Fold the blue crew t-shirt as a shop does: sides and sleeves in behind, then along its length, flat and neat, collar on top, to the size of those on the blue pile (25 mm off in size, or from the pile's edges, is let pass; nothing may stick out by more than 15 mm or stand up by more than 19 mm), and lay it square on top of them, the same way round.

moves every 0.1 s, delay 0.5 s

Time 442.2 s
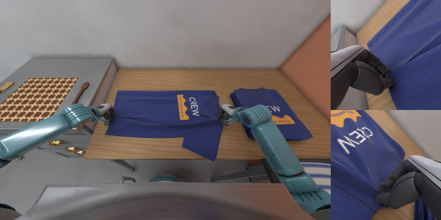C555 R575631329500600500501500600001t515532625i521548625m503548625e600599239 L425631330500600500499500400000t517454622i521442626m505449624e375572253 E500555

R500487516 L500487515
R500487515 L500487515500499501500
R500487514 L500488515
R501489513 L500489513500500500500
R501490512 L500490511
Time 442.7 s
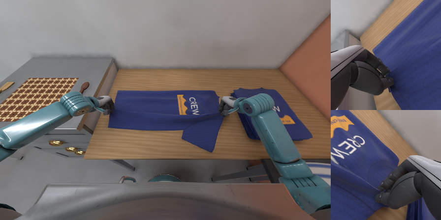C555 R575623337500600500501500600001t515532625i521548625m503548625e599598249 L425624338500600499499499400000t517454622i520442626m503450623e377572258 E500555

R500491511 L500490510
R500491510 L500491510
R500494506 L500494507
hold
hold
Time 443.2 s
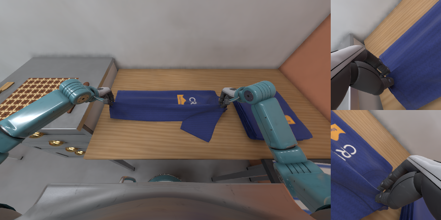C555 R575617344500600500501500600001t515532625i521548625m503548625e598595257 L425617345500600499499499400000t517454622i521442626m503450623e380572264 E500555

R500500500
hold
hold
hold
hold
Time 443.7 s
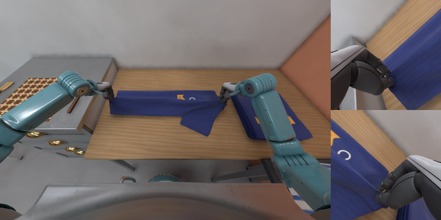C555 R575614348500600500501500600001t515532625i521548625m503548625e598594261 L425614349500600499499499400000t517454622i521442626m503450623e381571266 E500555

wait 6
R500497503 L500497503
R500494507 L500494507
R500492509 L500492509
R500491510 L500490510
R500488511 L500489511
R501488512 L500488512
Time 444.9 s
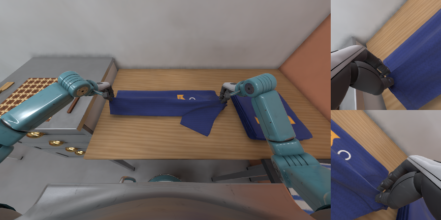C555 R575614348500600500501500600001t515532625i521548625m503548625e597594261 L425614349500600499499499400000t517454622i521442626m503450623e381571267 E500555

R501488513 L500488513
R500487513 L500487513
R499485514 L500486514
R500485515 L499485515
R501485516 L500484516
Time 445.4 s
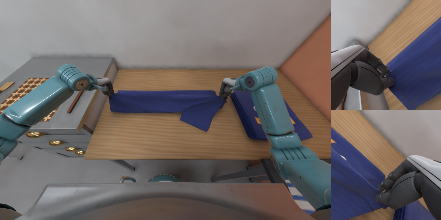C555 R575609353500600500501500600001t515532625i521548625m503548625e596591268 L425609354500600499499499400000t517454622i521442626m503450623e383570271 E500555

R501484516 L500484516
R500484516 L500484516
R500484516 L499484516
R500484516 L500484516
R500484516 L500484516
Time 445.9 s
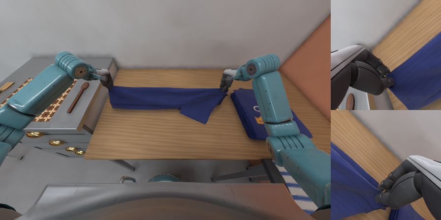C555 R575602361500600500501500600001t515532625i521548625m503548625e594586276 L425602361500600499499499400000t517454622i521442626m503450623e387568278 E500555

R500484516 L500485516
R500484516 L500485515
R500485515 L500486515
R501486514 L500486514
R501487513 L500487513
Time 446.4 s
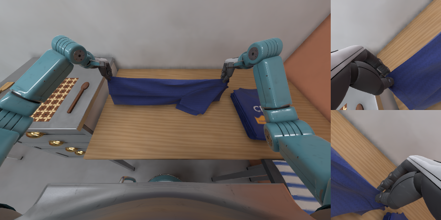C555 R575593369500600500501500600001t515532625i521548625m503548625e591579285 L425593370500600499499499400000t517454622i521442626m503450623e392564285 E500555

R500488512 L500488512
R500489511 L500489511
R500490510 L500490510
R500491509 L500491509
R500492507 L500493508
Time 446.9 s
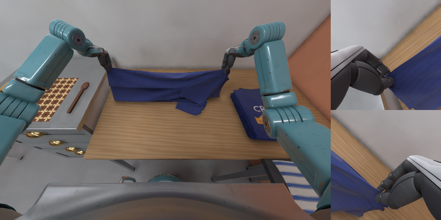C555 R576585377500600500501500600001t515532625i521548625m503548625e588571292 L425585378500600499499499400000t517454622i521442626m503450623e397559291 E500555

R500495504 L500495505
hold
hold
hold
hold
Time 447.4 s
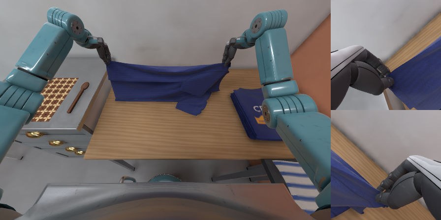C555 R576580383500600500501500600001t515532625i521548625m503548625e586565296 L425580383500600499499499400000t517454622i521442626m503450623e402555295 E500555

hold
hold
hold
hold
hold
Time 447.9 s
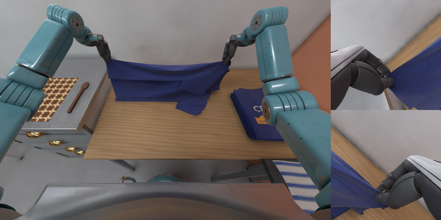C555 R575579383500600500501500600001t515532625i521548625m503548625e585565296 L425579384500600499499499400000t517454622i521442626m503450623e402554296 E500555

hold
hold
hold
hold
hold
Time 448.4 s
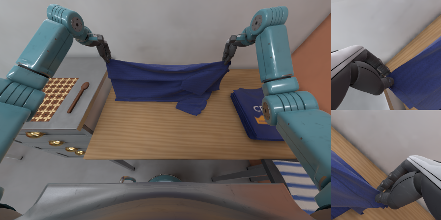C555 R576579383500600500501500600001t515532625i521548625m503548625e585565296 L425579384500600499499499400000t517454622i521442626m503450623e402554296 E500555

R501499501 L499499501
R501498502 L499499502
R501498503 L499498502
R501499502 L499498502
R502499502 L498498502
R502498502 L499498502
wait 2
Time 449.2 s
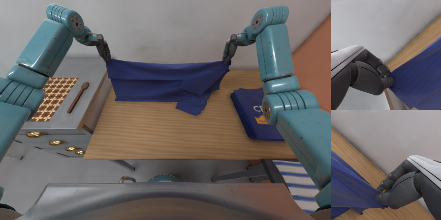C555 R576579384500600500501500600001t515532625i521548625m503548625e585564297 L424579385500600499499499400000t517454622i521442626m503450623e402554296 E500555

L499500500
hold
hold
hold
hold
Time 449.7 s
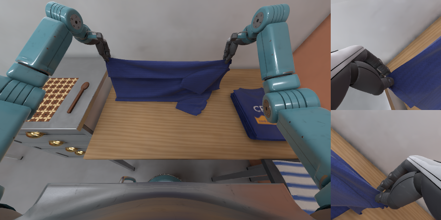C555 R576578385500600500501500600001t515532625i521548625m503548625e585563297 L424578386500600499499499400000t517454622i521442626m503450623e403553296 E500555

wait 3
R500503500 L500503500
R500507500 L500507499
R500509499 L500509499
R500509498 L500508499
R500509498 L500508498
R500509497 L500509497e495503496
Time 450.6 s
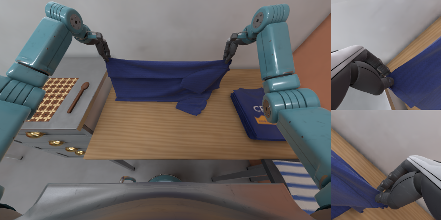C555 R576579385500600500501500600001t515532625i521548625m503548625e585563297 L424579386500600499499499400000t517454622i521442626m503450623e403553296 E500555

R500509495 L500510495
R501509493 L500509493
R501509492 L500509492
R500509491 L500509491
R499509490 L499509490
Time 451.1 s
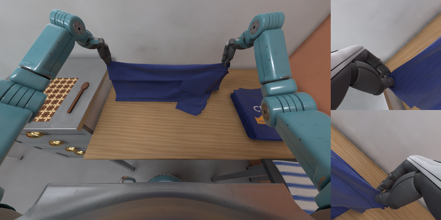C555 R576584384500600500501500600001t515532625i521548625m503548625e585566295 L424584385500600499499499400000t517454622i521442626m503450623e401556295 E500555

R500509490 L499510490
R501510489 L500510490
R501511489 L500510489
R500511489 L500510489
R499511488 L499511489
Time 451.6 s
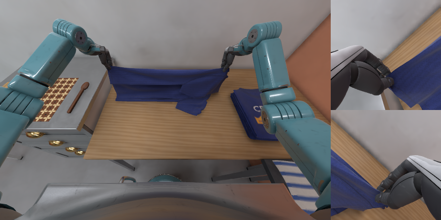C555 R576588379500600500501500600001t515532625i521548625m503548625e588572291 L424589380500600499499499400000t517454622i521442626m503450623e398560291 E500555

R500511488 L500512488
R501512488499500500500 L500512487
R500512488 L499512487
R500512487 L500512488
R500512487 L500512488
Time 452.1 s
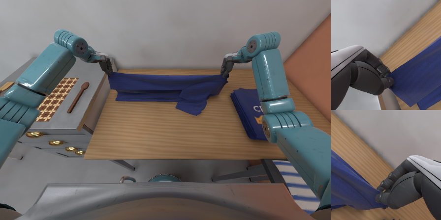C555 R576594374500600500501500600001t515532625i521548625m503548625e590578286 L424594375500600499499499400000t517454622i521442626m503450623e394563287 E500555

R500512487 L500512487
R500513487 L499512487
R500513487 L499513487
R500513487 L500513486
R500512487 L500513486
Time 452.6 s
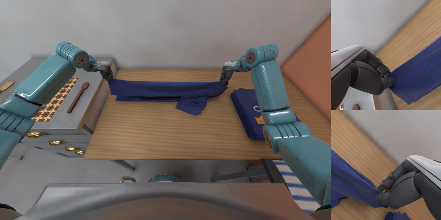C555 R576600367500600500501500600001t515532625i521548625m503548625e592583280 L424601368500600499499499400000t517454622i521442626m503450623e390567281 E500555

R500512487 L500512487
R501513486 L500512487
R501513486 L500512486
R500512486 L500512486
R499511486 L499512486
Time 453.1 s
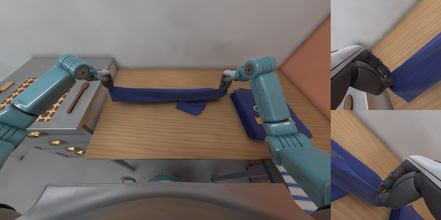C555 R576607360500600500501500600001t515532625i521548625m503548625e595589273 L424607361500600499499499400000t517454622i521442626m503450623e386570275 E500555

R500511486 L500512486
R501511486 L500511486e493498490
R501511486 L500510486
R500510486 L499510486
R499510486 L500510486
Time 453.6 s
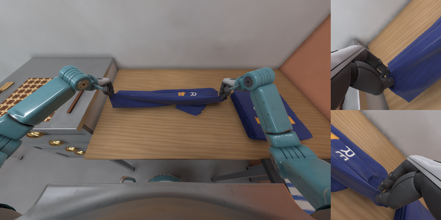C555 R576614352500600500501500600001t515532625i521548625m503548625e596593265 L423614354500600499499499400000t517454622i521442626m503450623e383572269 E500555

R500510487 L500510487
R500510487 L499510487
R500509487 L500509487
R500509488 L500509487
R500509488 L500509488
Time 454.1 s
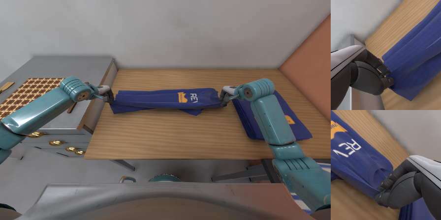C555 R576619345500600500501500600001t515532625i521548625m503548625e598596256 L423620346500600499499499400000t517454622i521442626m503450623e379572263 E500555

R500509488 L500509489
R500508489 L500508489
R500508490 L499507489
R500508490 L499507490
R500507490 L500507491
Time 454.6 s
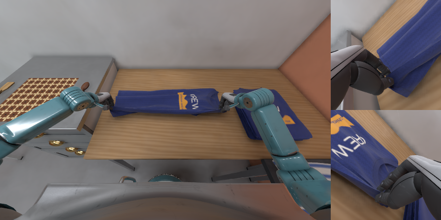C555 R576625338500600500501500600001t515532625i521548625m503548625e599598249 L423625340500600499499499400000t517454622i521442626m503450623e377572258 E500555

R500507491 L500507491
R500507491 L500507491
R500506492 L500506492
R500506492 L500506493
R500505493 L500506493
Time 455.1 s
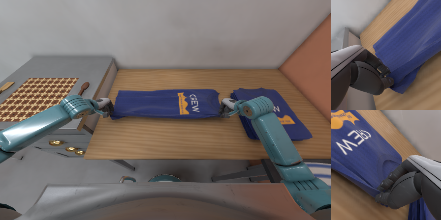C555 R576629333500600500501500600001t515532625i521548625m503548625e600599243 L423629334500600499499499400000t517454622i521442626m503450623e376572254 E500555

R500505494 L500505493
hold
R501501498 L500501499
hold
R500500500
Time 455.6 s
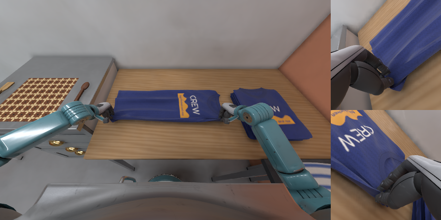C555 R576632329500600499501501600001t515532625i521548625m503548625e600599238 L423632330500600499499499400000t517454622i521442626m503450623e375572251 E500555

hold
hold
hold
hold
hold
hold
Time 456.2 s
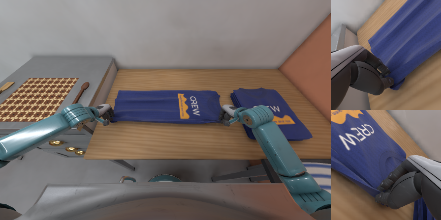C555 R576633328500600500501500600001t515532625i521548625m503548625e600599237 L423633329500600499499499400000t517454622i521442626m503450623e374572251 E500555

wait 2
R500501499 L500500499
R500501497 L500501497
R500501496 L500502496
R500501496 L500501495
R500502496 L500501495
R500502495 L500501496
R500501496 L500502496
R499501497500499500500 L500502497
L500501498
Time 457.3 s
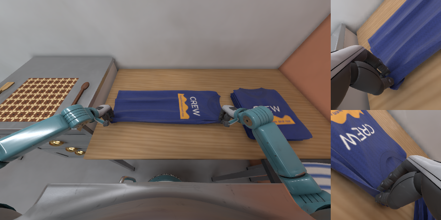C555 R576633327500600500501500600001t515532625i521548625m503548625e601599235 L423633328500600499499499400000t517454622i521442626m503450623e374572250 E500555

R500500499
hold
hold
hold
hold
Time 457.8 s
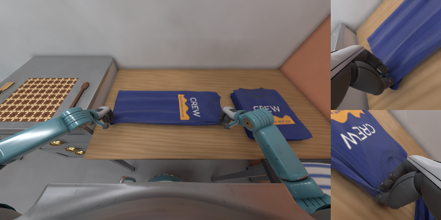C555 R576634325500600500500500600001t515532625i521548625m503548625e601599234 L423634326500600499499499400000t517454622i521442626m503450623e373572249 E500555

Rt505536484i497479489m502490494 Lt502477488i499523490m501506497
Rt502517494i500498498m501505499 Lt500497497i500507496m501493500
Rt501494499i500520501m500519501 Lt498520502i500488499m501479502
Rt500484500i500524500m501522500 Lt498529503i500482499m500475502
Rt500479500i499527499m501518499 Lt498530503i500480500m500479501
Rt500487500i499515499m501513499 Lt499515501i500490500m500491500
Rt500496500i500505500m500507500 Lt500504500
hold
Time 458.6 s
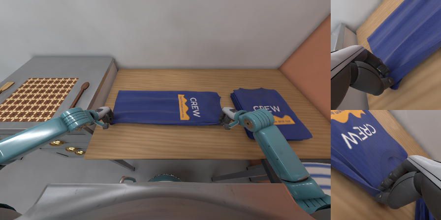C555 R576634325500600500500500600005t515535623i522554625m504556625e601599233 L423634326500600499499499400001t517457621i521441625m504442624e373572249 E500555

hold
hold
hold
hold
hold
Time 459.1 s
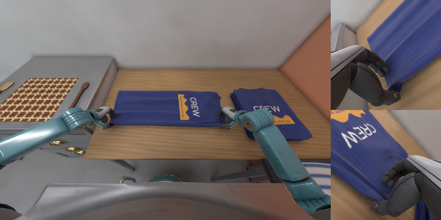C555 R576634325500600499500501600046t515516624i521577625m504577625e601599233 L423634326500600499499499400046t515483624i521423625m504423625e373572249 E500555

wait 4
R500500499 L500500499
R500500498 L501500498
R500500498 L501499498
R500500498 L500499498
R500500498
R500500498 L500500499
R500500498 L500500498
hold
hold
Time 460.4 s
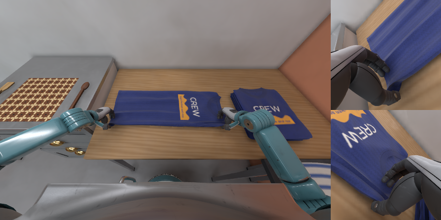C555 R576634324500600500500500600046t515516624i521577625m504577625e601599233 L423634325500600499499499400046t515483624i521423625m504423625e373571248 E500555

hold
R500494499t500495500i500506500m500506500 L500495499t500506500i500495500m500495500
R500489498t500493500i500507500m500508500 L500489498t500507500i500493500m500493500
R500486498i500506500m500506500 L500485498
R500485499 L500485498t500503500
R500482499 L500483499
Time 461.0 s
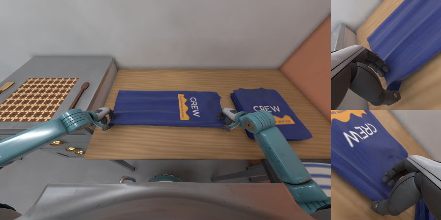C555 R576634323500600499500501600046t515516624i521577625m504577625e601599232 L423633324500600499499499400046t515483624i521423625m504423625e373571248 E500555

R500481499 L500482500
R500481500 L500481500
R500481501 L500481501
R500482501 L500482501
R500484501 L500484501
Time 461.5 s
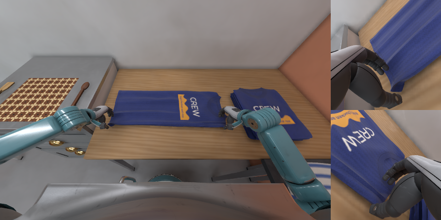C555 R576627322500600500500500600059t515510624i521584625m504584625e603597233 L423627323500600499499499400059t515490624i521416625m504416625e371567248 E500555

R500486501 L500485501
R500488501 L500488501
R500492500 L500493500
R500497500
hold
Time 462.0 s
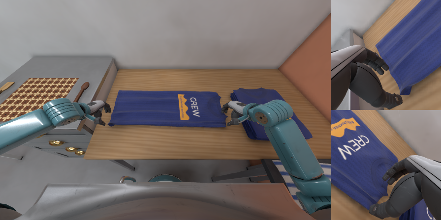C555 R576617322500600500500500600059t515510624i521584625m504584625e605596238 L423617323500600499499499400059t515490624i521416625m504416625e370564249 E500555

hold
B500501499
B500505492
B499514478
B499524463
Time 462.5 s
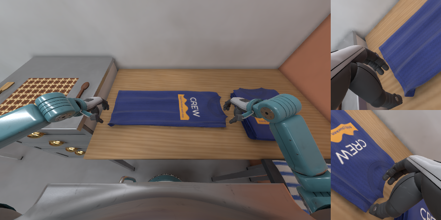C555 R576613323500600499500501600059t515510624i521584625m504584625e606595240 L423613324500600499499499400059t515490624i521416625m504416625e369562249 E500555

B500533450
B500540439
B500544432
B500546430
B501545432
B501541437
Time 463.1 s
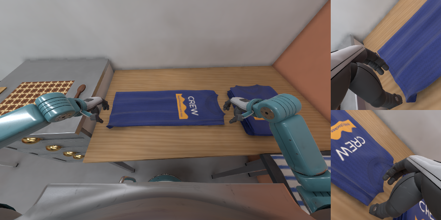C555 R576613323500600500500500600059t515510624i521584625m504584625e604595237 L423613324500600499499499400059t515490624i521416625m504416625e368562252 E500555

B500535445
B500528456
B500519470
B500509486
hold
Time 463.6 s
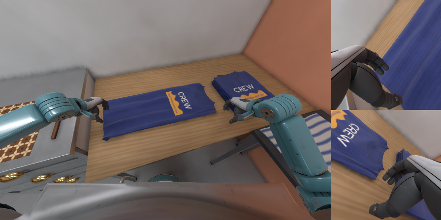C555 R576613323500600500500500600059t515510624i521584625m504584625e604595237 L424613324500600499499499400059t515490624i521416625m504416625e368562252 E500555

hold
hold
hold
hold
R500504500e502502500 L500504500e501507499
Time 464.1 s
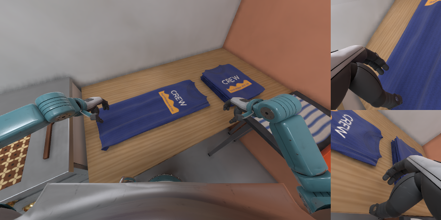C555 R576613323500600500500500600059t515510624i521584625m504584625e606595239 L424613324500600499499499400059t515490624i521416625m504416625e370562249 E500555

R500512500e504508501 L500512500e502520498
R500519500e505515501 L500520500e503530498
R500521500e506517502 L501521500e503532499
R500516500e506513502 L500515500e503527498
Re505505501 L500507500e503519497
